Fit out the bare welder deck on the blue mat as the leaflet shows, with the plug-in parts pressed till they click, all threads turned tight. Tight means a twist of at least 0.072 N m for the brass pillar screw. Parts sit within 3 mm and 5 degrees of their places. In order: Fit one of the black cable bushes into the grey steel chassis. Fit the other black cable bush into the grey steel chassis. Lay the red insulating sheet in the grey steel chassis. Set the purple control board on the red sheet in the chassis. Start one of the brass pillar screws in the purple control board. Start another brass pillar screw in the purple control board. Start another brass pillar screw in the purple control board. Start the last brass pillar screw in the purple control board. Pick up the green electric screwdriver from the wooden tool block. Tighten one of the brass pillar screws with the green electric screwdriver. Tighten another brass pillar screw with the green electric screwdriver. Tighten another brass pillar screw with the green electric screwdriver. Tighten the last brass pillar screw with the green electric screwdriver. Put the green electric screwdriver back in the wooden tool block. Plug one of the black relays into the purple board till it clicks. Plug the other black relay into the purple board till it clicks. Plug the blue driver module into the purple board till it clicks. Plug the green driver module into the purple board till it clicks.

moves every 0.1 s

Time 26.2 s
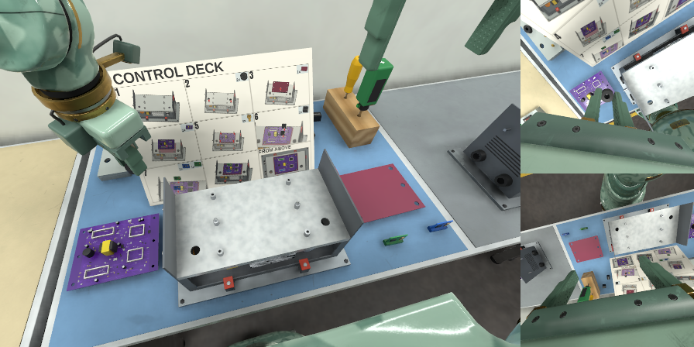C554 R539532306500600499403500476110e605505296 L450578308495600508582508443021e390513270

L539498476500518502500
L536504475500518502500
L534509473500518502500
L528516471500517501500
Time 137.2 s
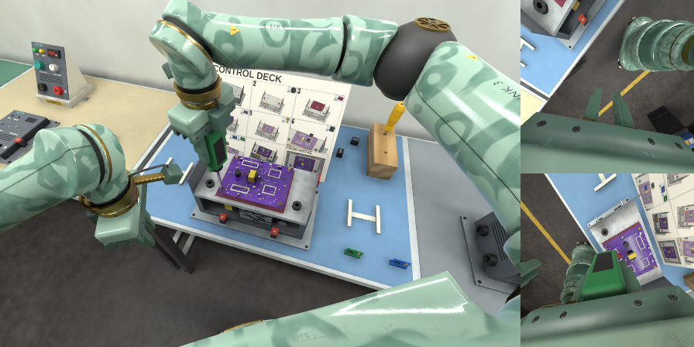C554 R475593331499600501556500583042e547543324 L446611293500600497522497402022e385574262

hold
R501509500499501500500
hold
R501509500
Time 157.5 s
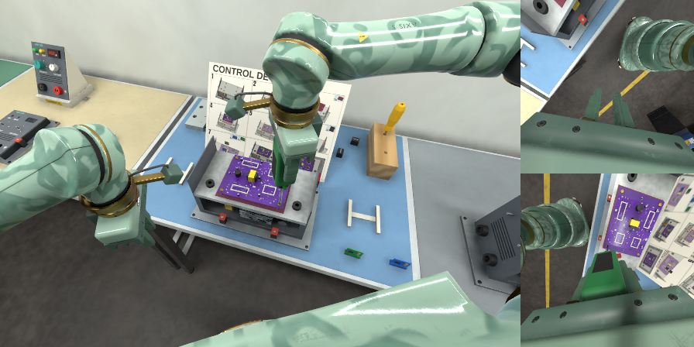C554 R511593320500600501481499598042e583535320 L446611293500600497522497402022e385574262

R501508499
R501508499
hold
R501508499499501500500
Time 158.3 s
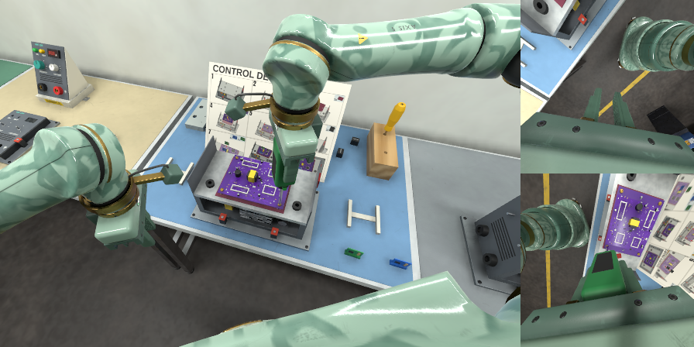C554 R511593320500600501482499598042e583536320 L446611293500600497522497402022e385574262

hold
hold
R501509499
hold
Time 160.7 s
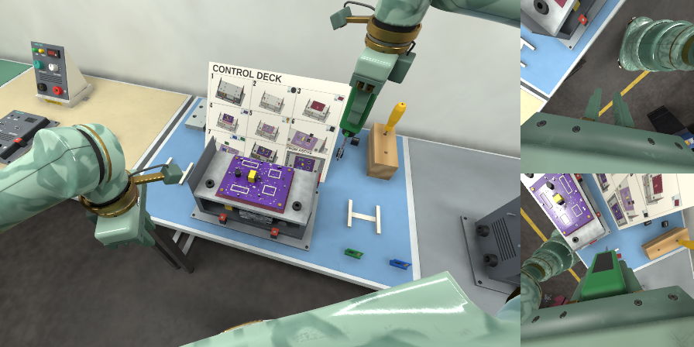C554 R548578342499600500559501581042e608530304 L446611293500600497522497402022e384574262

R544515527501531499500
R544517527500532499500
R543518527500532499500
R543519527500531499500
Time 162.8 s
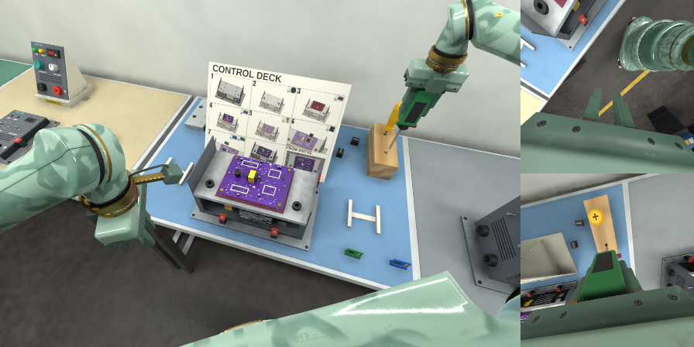C554 R597605375500600500596500474042e608543304 L446611293500600497522497402022e384574262

R499507500
R500512499
R500517499
R500522499
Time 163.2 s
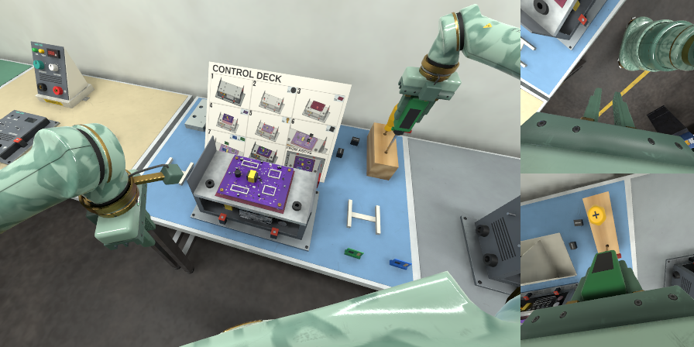C554 R597611376500600500596500474042e608546305 L446611293500600497522497402022e384574262

R500525499
R500525499
R499522498
R499515498
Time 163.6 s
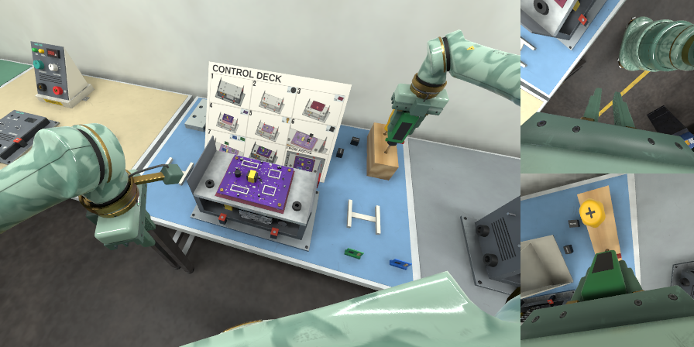C554 R597622376500600500596500473042e606551305 L446611293500600497522497402022e384574262

R499509499499500500500
hold
hold
hold
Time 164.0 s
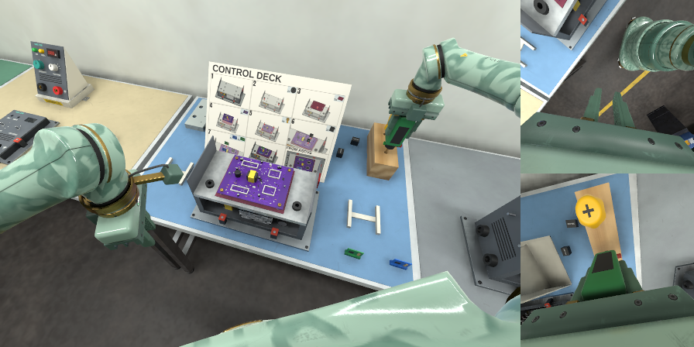C554 R597625376500600500596500473042e605552306 L446611293500600497522497402022e384574262

R499499498500500500523
hold
hold
hold
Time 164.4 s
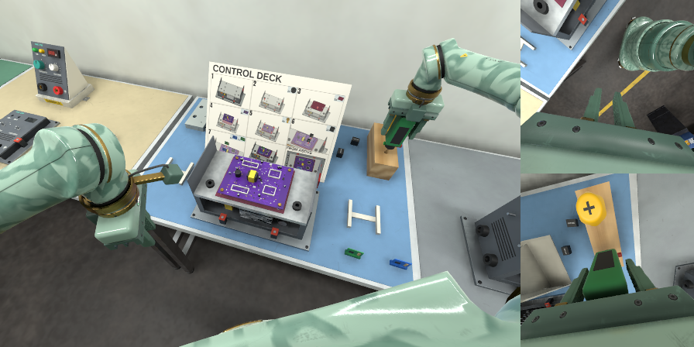C554 R597625376500600500596500473065e605552306 L446611293500600497522497402022e385574262

R501494500
R500483500
R500469500
R500458500
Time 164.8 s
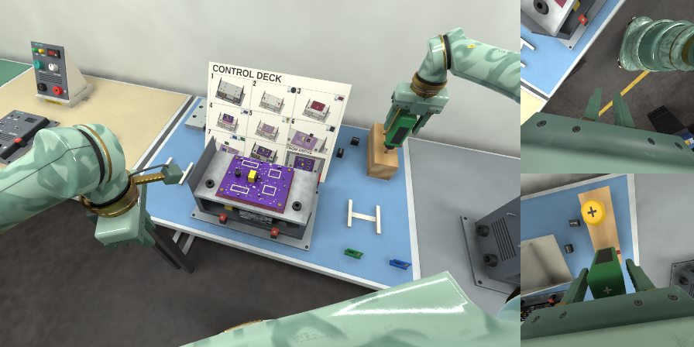C554 R597617376500600500596500474065e607549305 L446611293500600497522497402022e384574262

R502454495
R504457485
R508464473499499501500
R510472461499498501500
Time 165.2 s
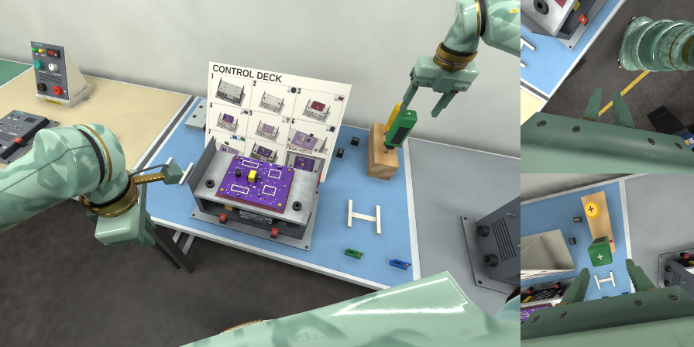C554 R599599369500600500597500474065e614541299 L446611293500600497522497402022e385574262

R511479454
R511484452500498500500
R511487454
R510489458499498501500
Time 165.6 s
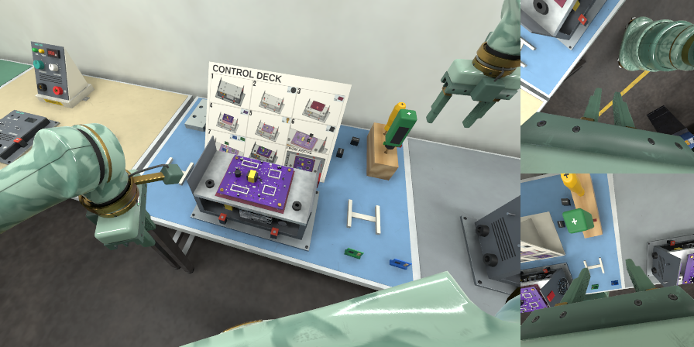C554 R603592349500600501597500477065e627539281 L446611293500600497522497402022e384574262

R508491465499498501500
R507492473
R505494482499499500500
hold
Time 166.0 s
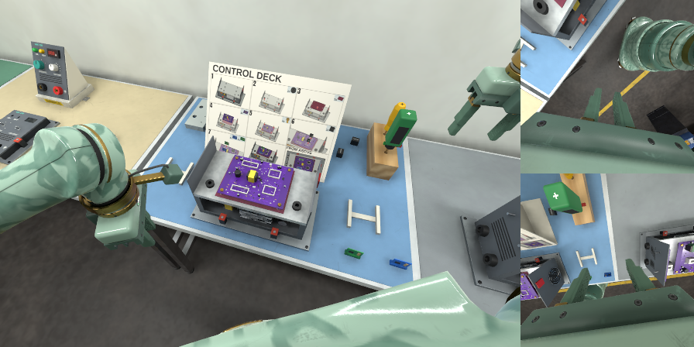C554 R606589337500600500598500479065e631538270 L446611293500600497522497402022e384574262

R500500498
hold
hold
hold
hold
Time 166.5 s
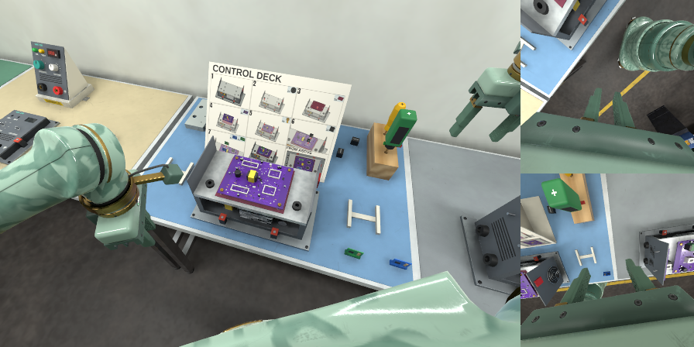C554 R606589337500600500598500480065e631538269 L446611293500600497522497402022e384574262

B503500504
B508499512
B514498520
R499500502 B520497526
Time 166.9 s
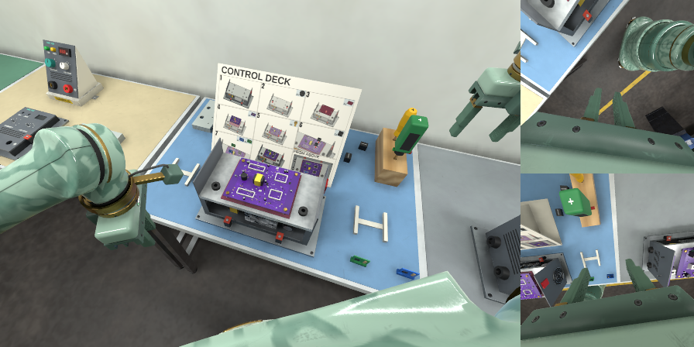C554 R606589337500600500598500480065e632538267 L446611293500600497522498402022e385574262

B524497532
B526497536
B528497538
B528497538
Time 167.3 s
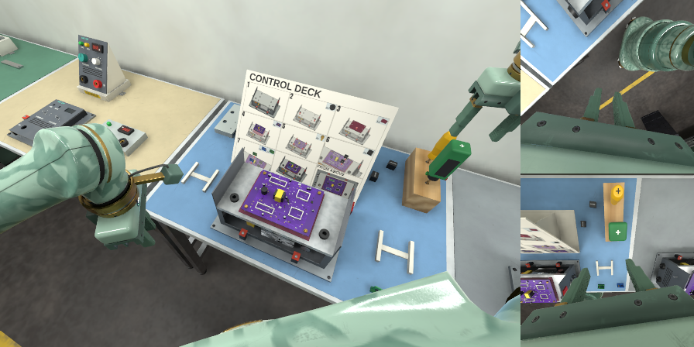C554 R606588337500600500598500480065e632538266 L446611293500600497522497402022e385574262

B526497536
B523497533
B520497528
B515498521
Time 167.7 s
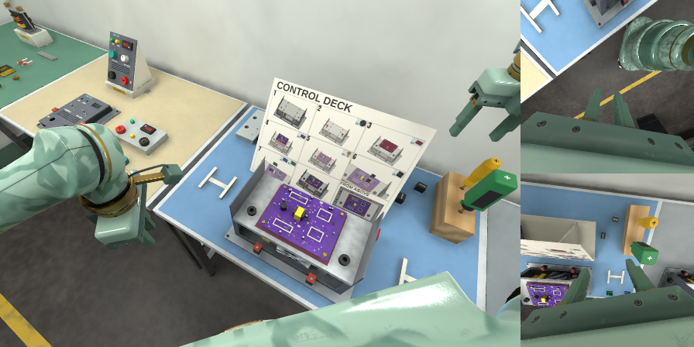C554 R606589337500600499598500480065e632538267 L446611293500600497522497402022e385574262

B509499512
hold
hold
hold
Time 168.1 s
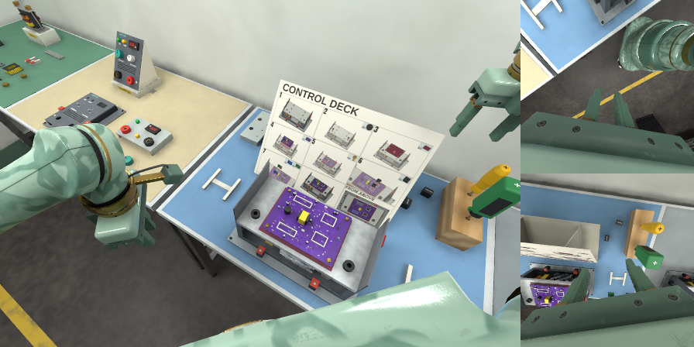C554 R606588337500600500598500480065e631538270 L446611293500600497522497402022e384574262

hold
hold
hold
hold
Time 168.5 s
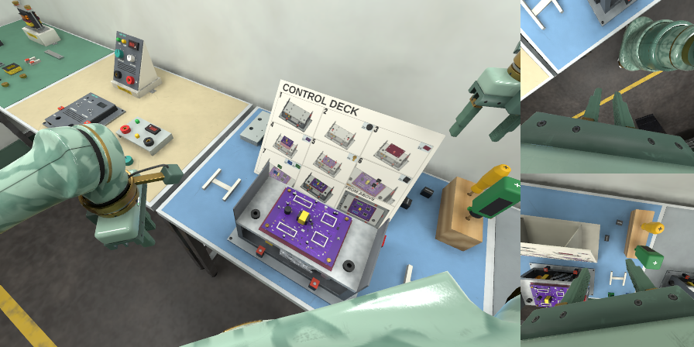C554 R606589337500600500598500480065e631538269 L446611293500600497522497402022e385574262

R505509496500498500471
R510519493499495499500
R514525491498489498500
R517528491498484498500
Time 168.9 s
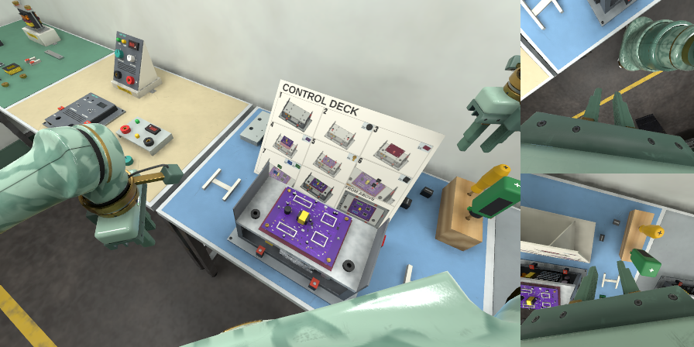C554 R611597334502600498600498491036e632539267 L446611293500600497522497402022e384574262

R518529492498482498500
R519530494497481498500
R520530498497481498500
R519531503497481498500
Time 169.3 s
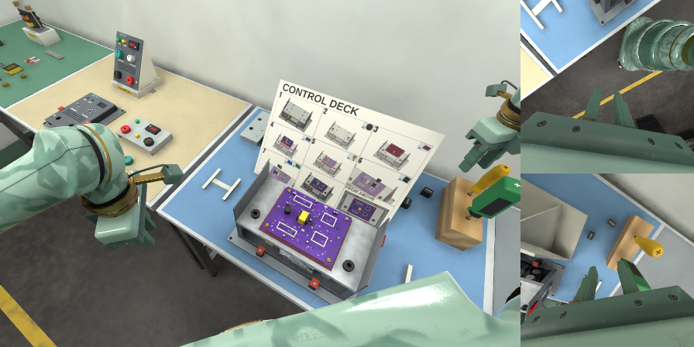C554 R619611333505600495598496520036e632540266 L446611293500600497522497402022e384574262

R517530507496481498500
R515530510496481498500
R512531512497482498500
R509532514497482498500
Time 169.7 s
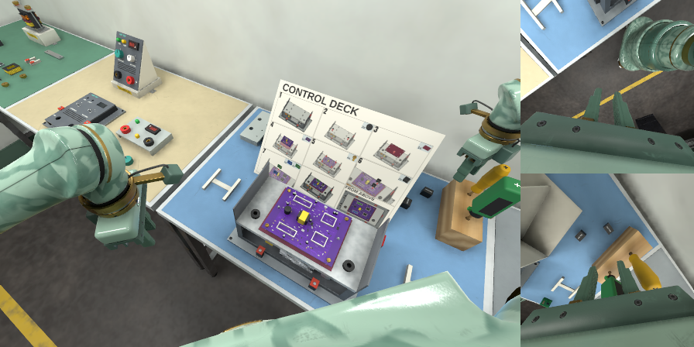C554 R626625338510599491589495546036e629542274 L446611293500600497522497402022e384574262

R506532514496481498500
R504531514496481499500
R503532514496482499500
R502532513496483499500e481513528
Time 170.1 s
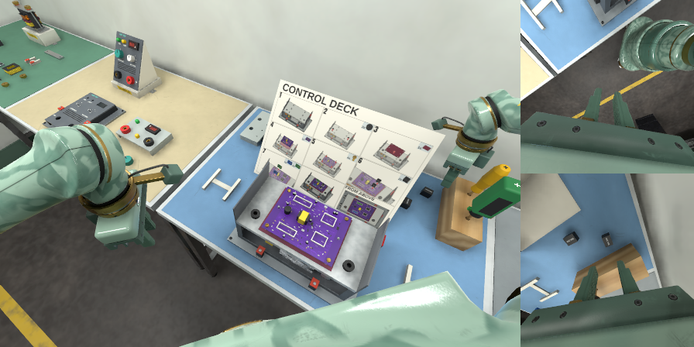C554 R627639344514598488572498569036e623549286 L446611293500600497522497402022e384574262

R500529511496486499500e481514524
R500525510498490499500
R500522505499495500500
R500517502
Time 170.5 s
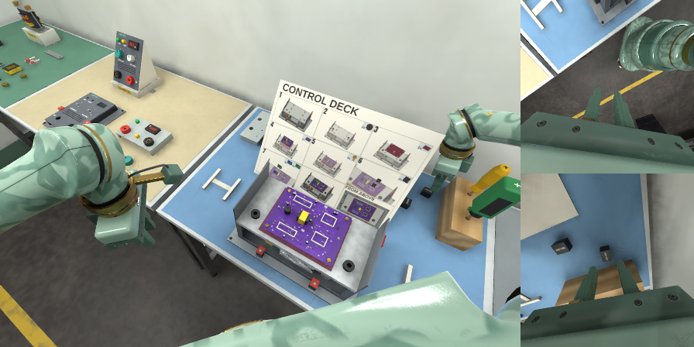C554 R628650347516598487563500578036e616555294 L446611293500600497522497402022e384574262

R500509500
hold
hold
hold
hold
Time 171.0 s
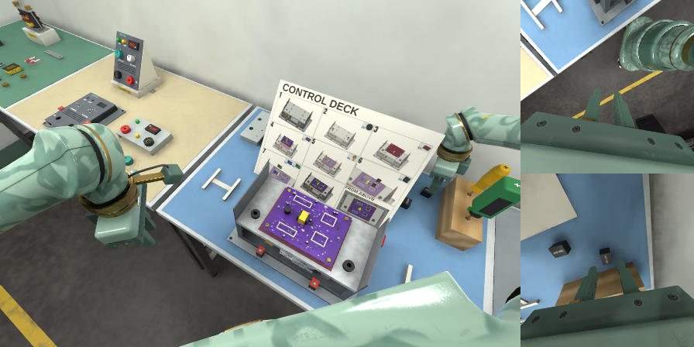C554 R627651348516598487563500577036e615557295 L446611293500600497522497402022e384574262

R499509500
R499518500
R499519501500501500500
R499514501
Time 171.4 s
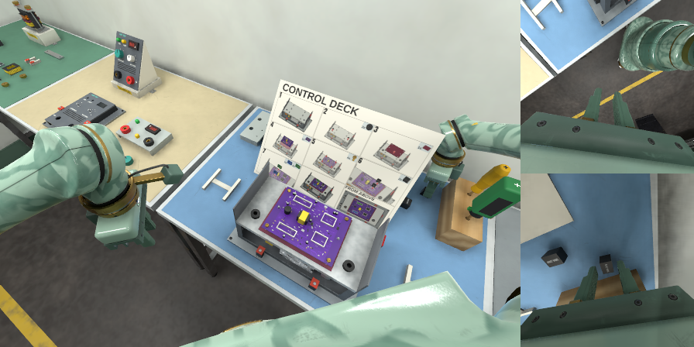C554 R627658348516598487564500577036e611561297 L446611293500600497522497402022e384574262

R499507500
R499502499
hold
hold
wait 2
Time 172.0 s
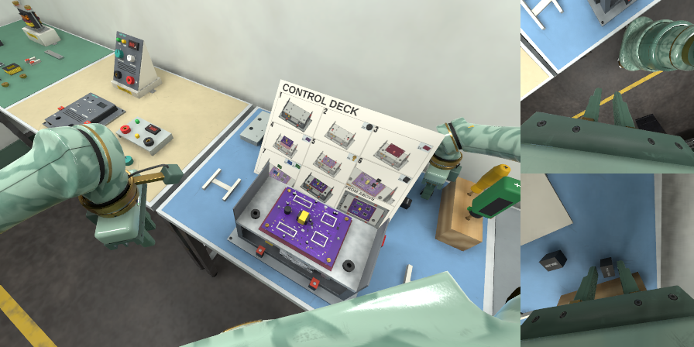C554 R627660348516598487564500577036e610563298 L446611293500600497522497402022e384574262

R500499500500500500464
hold
hold
hold
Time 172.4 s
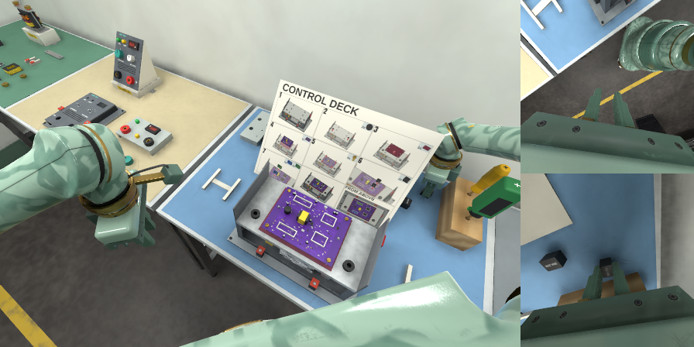C554 R627659348516598487564500577018e610562298 L446611293500600497522497402022e384574262

R500493500
R500482500
R501470498
R502459495
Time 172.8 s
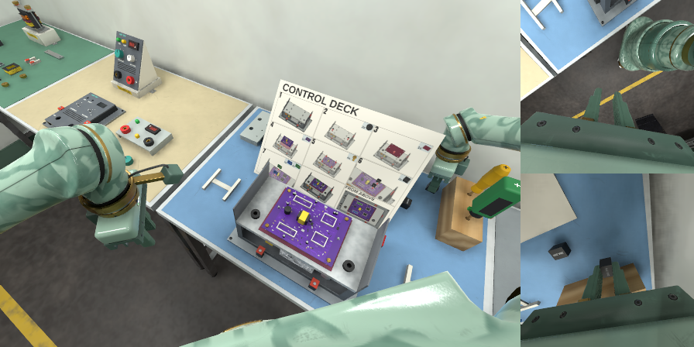C554 R627650347516598487564500577018e614557295 L446611293500600497522497402022e384574262

R501453492500500500500
R498450489500499500500
R494450487
R488452486499499500500
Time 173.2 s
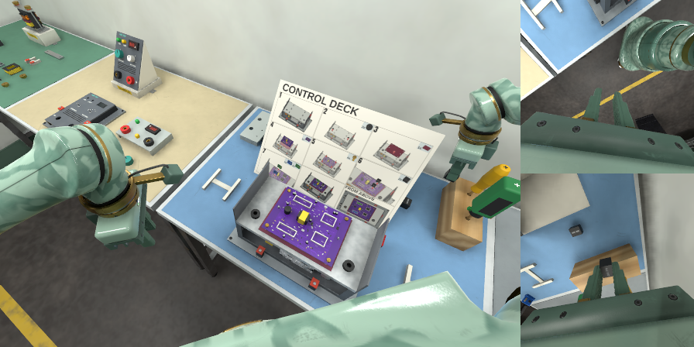C554 R626629343516598488563499578018e624546285 L446611293500600497522497402022e384574262

R481455484499498500500
R474459482499498500500
R467465481
R461472481499499500500
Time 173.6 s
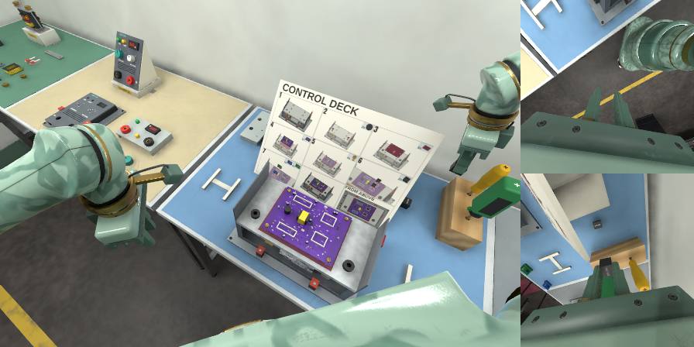C554 R613612335517598488561499580018e629541276 L446611293500600497522497402022e384574262

R457479481499498501500
R453485480499498501500
R451490481500498501500
R450495482500498501500
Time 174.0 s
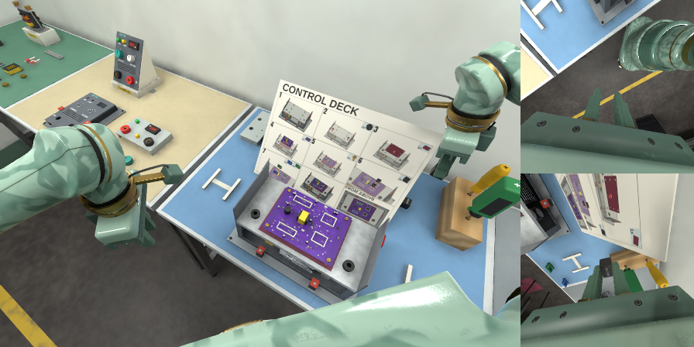C554 R594606326517598489558499582018e629540276 L446611293500600497522497402022e384574262

R449500482499498501500
R449504482e487499526
R449507483499498501500e484500529
R449509484500498501500
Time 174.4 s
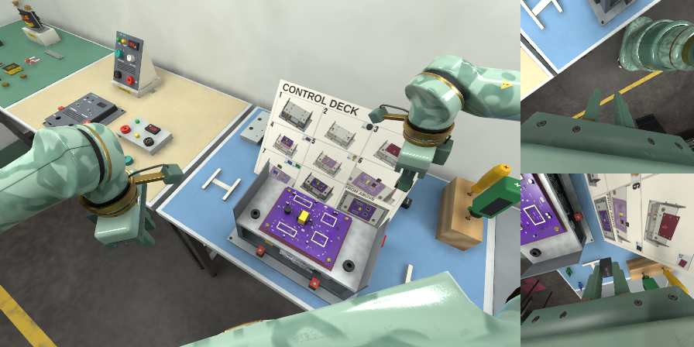C554 R572608319518598489556499583018e624540286 L446611293500600497522497402022e385574262

R450513484500498501500
R450514485500498501500
R451516485499498501500
R452517486499498501500
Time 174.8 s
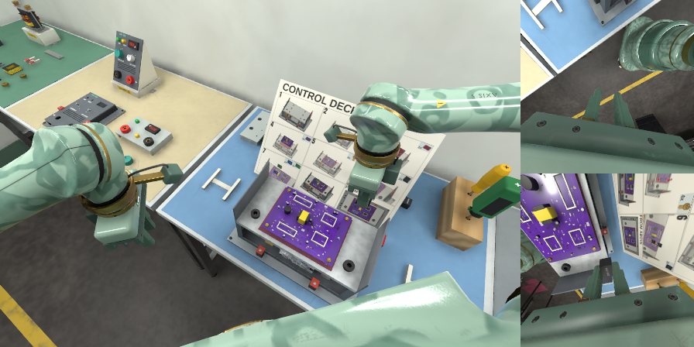C554 R552614313519598489553499585018e612545301 L446611293500600497522497402022e384574262

R457517487
R464516489
R475515493
R488515496
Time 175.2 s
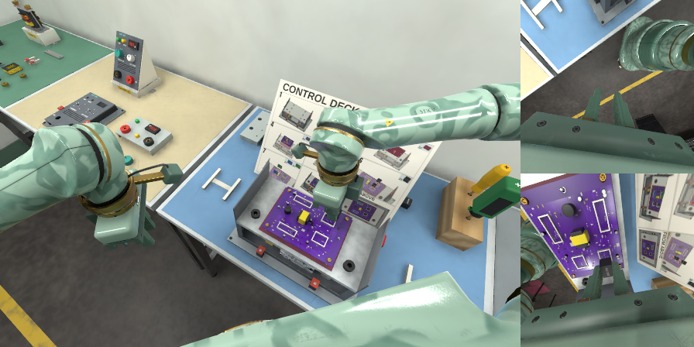C554 R539621309519598489553500585018e599551310 L446611293500600497522497402022e385574262

R497511498
R500505499
hold
hold
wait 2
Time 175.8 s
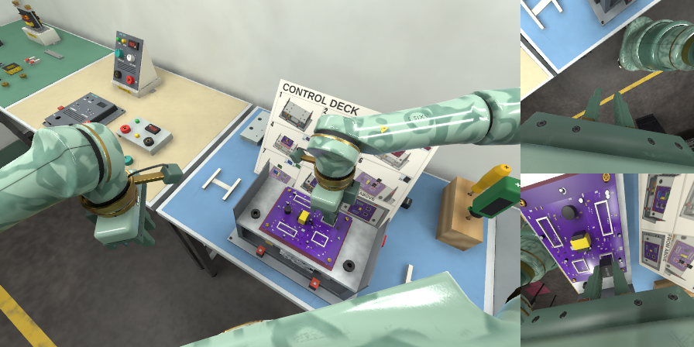C554 R538623309518598489553500585018e598553310 L446611293500600497522497402022e384574262

R501501501
R501503501499500500500
R501504500
R500504500
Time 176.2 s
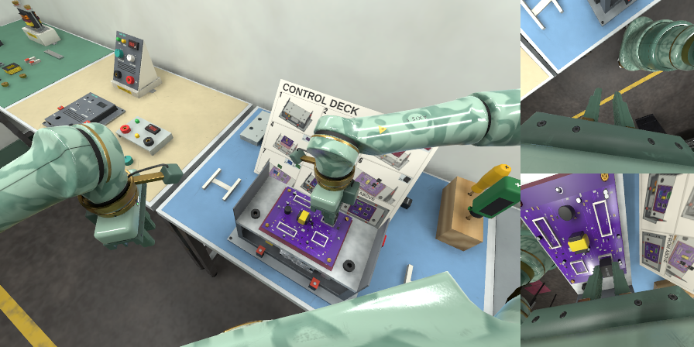C554 R539624309518598488553501585018e599553310 L446611293500600497522497402022e384574262

R500504500
R500503499
R500502499
hold
